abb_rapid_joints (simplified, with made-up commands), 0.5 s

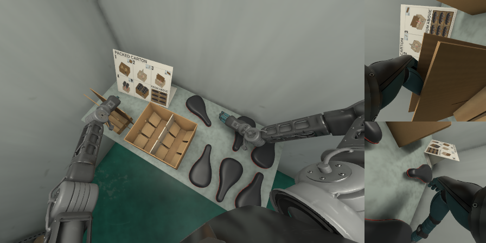R joints 18 85 -86 117 -39 -48 76, 327 -449 120, 31 -54 -78, 87 50 0, 96, tips 15 -26 115, 21 120 115, 4 120 117, -13 121 113. L joints 53 9 -58 32 78 -16 -86, 779 132 167, 65 21 -73, -37 93 -6, 22, tips 22 -27 126, 23 -64 125, 6 -64 125, -10 -40 66. Torso joints 455. Base. Head -30 68. Camera 209 -28 894, 32 -19 -93, -50 -86 0
T_ROB_R: MoveAbsJ [18.3,84.7,-85.6,116.8,-39.5,-47.7,75.8], v10, fine, tool0;
T_ROB_R: g_MoveTo 96.0;
T_ROB_R: Set_thumb [15.3,-26.1,114.7];
T_ROB_R: Set_index [21.0,119.8,115.3];
T_ROB_R: Set_middle [3.9,120.0,116.8];
T_ROB_R: Set_ring [-12.5,120.8,112.9];
T_ROB_L: MoveAbsJ [53.0,9.1,-58.2,31.8,77.6,-15.9,-85.6], v10, fine, tool0;
T_ROB_L: g_MoveTo 22.3;
T_ROB_L: Set_thumb [22.1,-26.5,125.7];
T_ROB_L: Set_index [23.4,-63.8,125.2];
T_ROB_L: Set_middle [6.3,-63.9,125.3];
T_ROB_L: Set_ring [-9.9,-40.4,65.9];
Set_torso [455.3];
Set_base [0.0,0.0,0.0];
Set_head [-30.3,67.9];

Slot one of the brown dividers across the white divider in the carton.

T_ROB_R: MoveAbsJ [18.3,84.8,-85.5,116.7,-39.5,-47.7,75.8], v10, fine, tool0;
T_ROB_R: Set_thumb [15.5,-26.7,114.9];
T_ROB_R: Set_index [21.0,119.8,115.9];
T_ROB_R: Set_middle [3.9,120.5,116.7];
T_ROB_R: Set_ring [-12.6,120.8,112.5];
T_ROB_L: MoveAbsJ [53.0,8.9,-57.5,31.7,78.9,-16.5,-86.9], v10, fine, tool0;
T_ROB_L: g_MoveTo 0.0;
T_ROB_L: Set_thumb [24.5,-44.9,123.8];
T_ROB_L: Set_index [21.1,-55.7,125.4];
T_ROB_L: Set_middle [4.3,-54.9,125.3];
T_ROB_L: Set_ring [-9.9,-40.4,65.1];
Set_torso [456.3];
Set_base [-0.3,-0.1,0.0];
Set_head [-30.4,67.9];
